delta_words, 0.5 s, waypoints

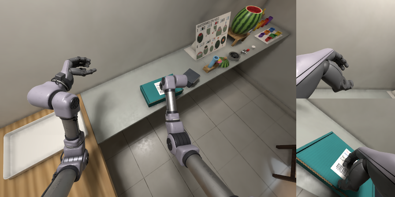R 123 689 401, 7 99 -12, -47 14 87, 42, tips 15 17 124, 23 72 125, 5 75 125, -13 76 122, -34 77 110. L -276 385 363, 64 48 61, 61 16 -77, 40, tips 15 -19 125, 23 -74 126, 5 -74 126, -13 -75 121, -34 -75 109. Base. Camera 1543, 0 90 44, 100 0 0

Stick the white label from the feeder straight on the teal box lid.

R left 23 down 1 away 50 tipaway 0 open 4t500500500i501507501m500501500r500500500l500500500 L right 0 open 1t500500500i500501500m500501500r500500500l500501500 B500500500
